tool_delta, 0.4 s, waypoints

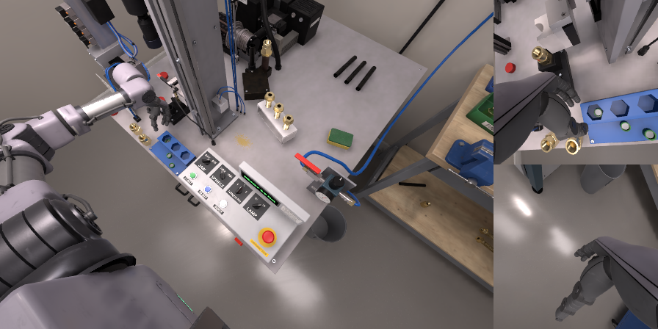R 221 1046 -438, -28 71 -64, 51 68 53, 96, tips 15 -12 123, 26 106 124, 5 106 125, -16 106 122, -40 102 103. L -347 698 451, -18 84 -51, -29 -54 -79, 42, tips 16 -18 125, 23 -75 126, 5 -76 125, -11 -40 66, -27 -38 60. Base. Head 40 68. Camera 1635, 0 93 37, 100 0 0

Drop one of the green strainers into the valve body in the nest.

R500500500t500500500i500500500m500500500r500500500l500500500 L524525527505504440501t500500500i500500500m500499500r500500500l500500500 E499500
